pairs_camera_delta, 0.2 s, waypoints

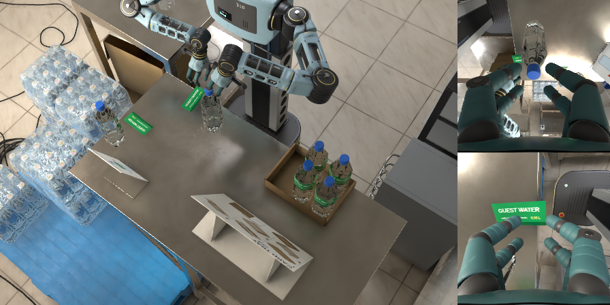R -127 -311 2164, -8 60 80, 59 -62 52, 31, tips 18 -24 131, 19 24 131, -19 24 131, -19 -24 131. L -35 -239 1839, -19 29 94, -60 72 -34, 30, tips 19 23 131, 19 -23 131, -19 -23 131, -19 23 131. Base. Camera 1840, -5 -47 -88

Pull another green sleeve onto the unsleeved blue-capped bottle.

R: position x=+19 y=-4 z=+29 rotation rx=-17.6 ry=-10.9 rz=+6.8 grip=-8 thumb thumb_x=+0 thumb_y=+4 thumb_z=+0 index index_x=+0 index_y=-5 index_z=+0 middle middle_x=+0 middle_y=-5 middle_z=+0 ring ring_x=+0 ring_y=+5 ring_z=+0 | L: position x=+0 y=-1 z=+0 rotation rx=-0.1 ry=-0.1 rz=+0.0 grip=-1 thumb thumb_x=+0 thumb_y=+0 thumb_z=+0 index index_x=+0 index_y=+0 index_z=+1 middle middle_x=+0 middle_y=+0 middle_z=+0 ring ring_x=+0 ring_y=+1 ring_z=+0 | base forward=+0 left=+0 turn_left=+0.0
